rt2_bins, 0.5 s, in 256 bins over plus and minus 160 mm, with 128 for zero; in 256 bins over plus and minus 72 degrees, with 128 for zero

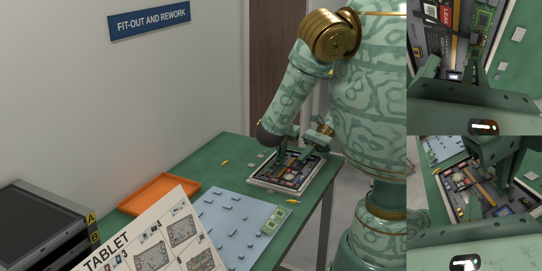R 330 104 33, -27 83 -49, 95 31 0, 0. L 388 160 40, 5 5 -100, 77 64 7, 7. Base. Camera -778 769 717, 88 -23 -41, -28 -96 -5

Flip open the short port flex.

0 128 128 128 128 128 128 255 134 113 142 135 121 119 249 128 128 128
